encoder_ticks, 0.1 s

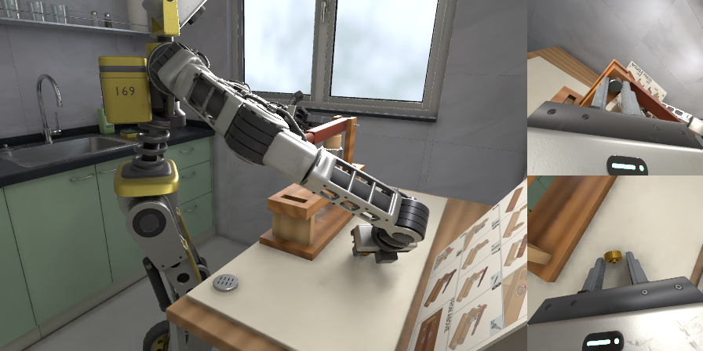R joints 43 67 -69 51 -41 73 -114, 418 -449 28, 19 69 -70, 97 -26 1, 38. L joints 69 20 -95 106 -29 -37 126, 476 -140 261, 63 -78 -1, -69 -56 45, 23. Torso joints 452. Camera -14 -1004 421, 30 90 -31, 95 -31 1
2535,2806,1267,2623,1582,2883,747,38,2836,2279,965,3254,1714,1628,3480,23,452

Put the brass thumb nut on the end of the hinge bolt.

2535,2805,1267,2621,1581,2884,747,38,2836,2277,965,3251,1713,1630,3480,0,452
